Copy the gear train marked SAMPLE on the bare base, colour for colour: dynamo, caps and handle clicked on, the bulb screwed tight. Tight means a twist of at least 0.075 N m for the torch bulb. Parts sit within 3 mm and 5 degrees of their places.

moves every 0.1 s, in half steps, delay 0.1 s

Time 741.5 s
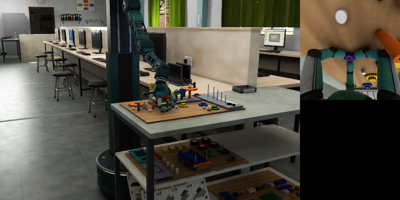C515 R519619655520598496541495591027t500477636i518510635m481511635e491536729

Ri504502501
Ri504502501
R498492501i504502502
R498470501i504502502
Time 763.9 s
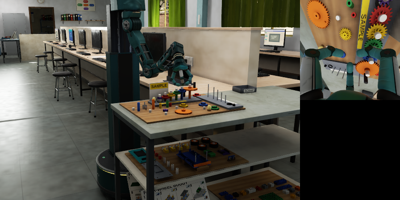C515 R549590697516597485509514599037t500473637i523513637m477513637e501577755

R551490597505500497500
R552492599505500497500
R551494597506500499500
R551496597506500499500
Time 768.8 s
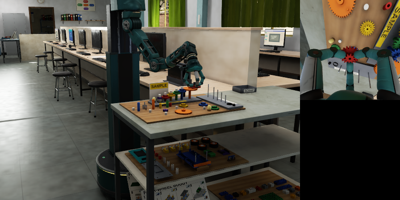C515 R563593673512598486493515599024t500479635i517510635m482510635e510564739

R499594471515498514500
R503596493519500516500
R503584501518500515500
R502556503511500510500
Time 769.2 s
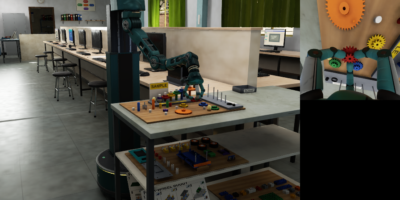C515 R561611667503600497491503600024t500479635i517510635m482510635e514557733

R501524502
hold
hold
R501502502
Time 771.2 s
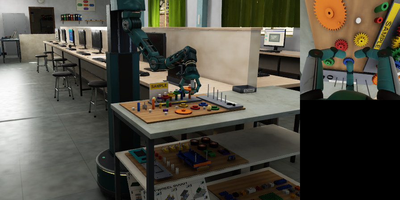C515 R554595676500600499497501600025t500479636i518510636m482510636e511563738

R459410548503508501500t500503499i495497498m505497498
R463426543503506501500t500500501i499500500m501500500
R471444534503506501500m499501501
R482470520t500499501
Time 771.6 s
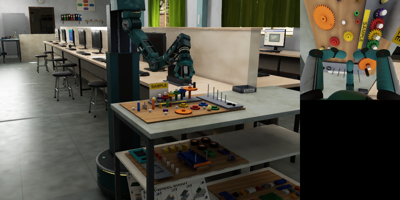C515 R546579685501600499501501600021t500480636i516509635m484509635e510564739

Ri502501501
hold
R502500499501500502500
hold
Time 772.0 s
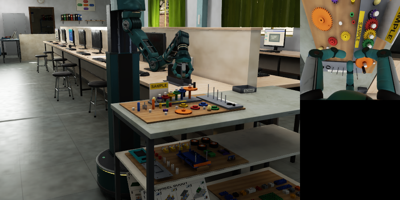C515 R545578686500600500502500600024t500480636i518510636m482510636e511564739

B493500499
B481500498
B467500497
B455500498
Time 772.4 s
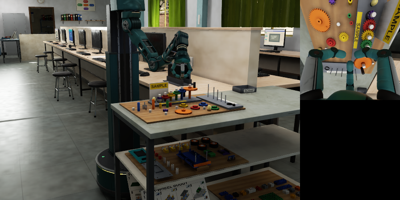C515 R542579691500600501503499600024t500480636i518510636m482510636e507564745

B446500497
B438500495
B435500493
B435500493
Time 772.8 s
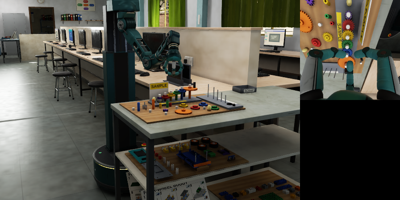C515 R530578712500600500505500600024t500480636i518510636m482510636e497564766

B438500493
B443500493
B452500494
B464500496
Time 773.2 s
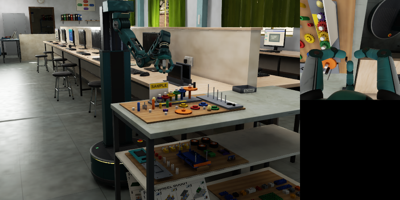C515 R518577733500600500506500600024t500480636i518510636m482510636e486564787

B478500497
hold
B500500495
B503500487
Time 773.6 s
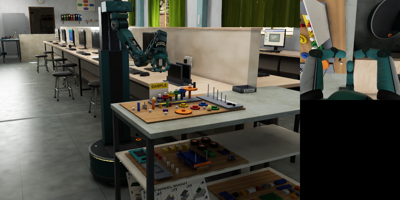C515 R516578738500600500507500600024t500480636i518510636m482510636e484564792

B505500477
B506500468
R496498500 B508500461
B510499453
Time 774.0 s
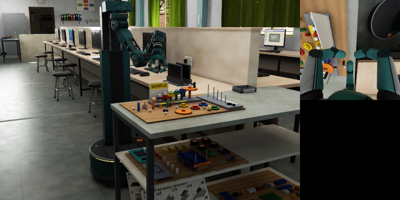C515 R507578729500600500515500599024t500480636i518510636m482510636e479564786

B512499446
B513499439
R499500498 B514499434
B515499428
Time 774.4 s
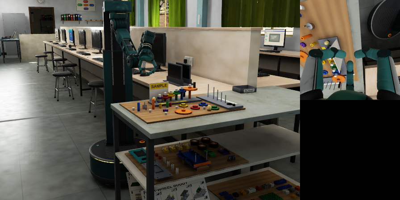C515 R486578714500600500532500595024t500480636i518510636m482510636e468564775

B516499424
B517498420
B517498417
R497500499 B518498414
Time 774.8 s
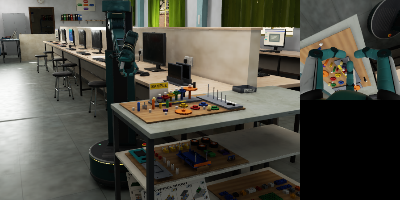C515 R455578700500600500552500585024t500480636i518510636m482510636e451564763

B518498414
B519498413
B518498414
B518498416
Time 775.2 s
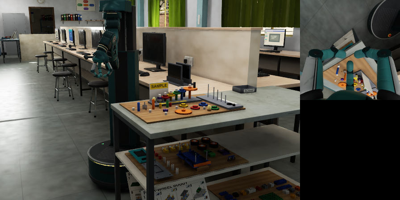C515 R417578693500600500572500570024t500480636i518510636m482510636e429564754

B517498418
B517498421
B516498425
B515498429
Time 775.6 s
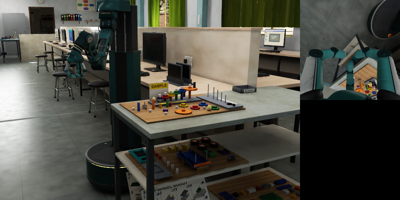C515 R382578695500600500586500551024t500480636i518510636m482510636e408564752

B514499435
R503500501 B512499441
B511499447
B509499453
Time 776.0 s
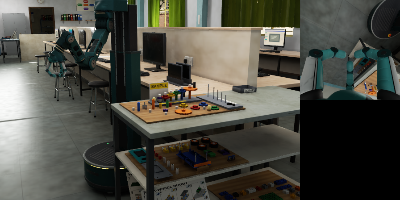C515 R356578701500600500594500535024t500480636i518510636m482510636e393564753

B508499461
B506499470
R502498499 B505499478
B503499487
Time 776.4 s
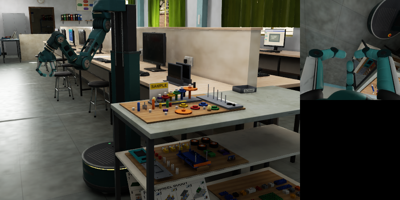C515 R343578707500600500596500527024t500480636i518510636m482510636e384564755

R503500498
B502499500
B505499503
B509499506
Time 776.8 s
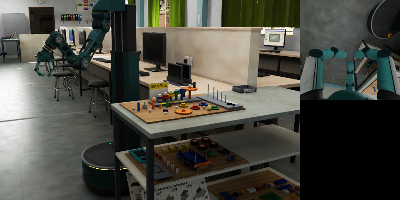C515 R342578706500600500597500526024t500480636i518510636m482510636e383564754

B513499510
B517499514
B521500518
B524500521
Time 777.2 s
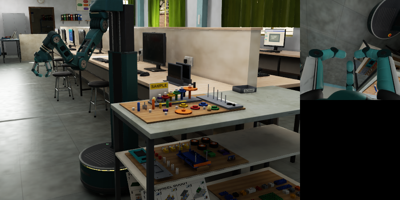C515 R340578700500600500596500528024t500480636i518510636m482510636e380564749

B527500524
B531500526
R499500498 B535501530
R501500497 B538501533
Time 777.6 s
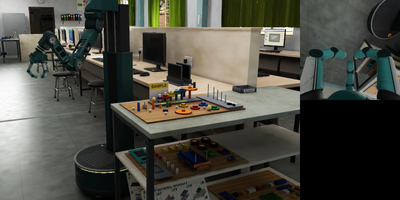C515 R337578687500600500594500533024t500480636i518510636m482510636e374564738

B541502535
B545502536
B548502537
B550503537
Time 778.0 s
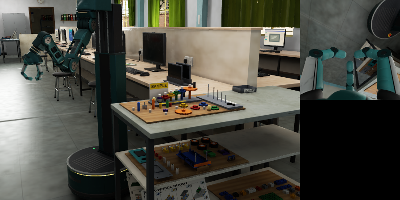C515 R336578668500600500591500541024t500480636i518510636m482510636e368564722

B553503540
B556503540
B559503539
B561504541
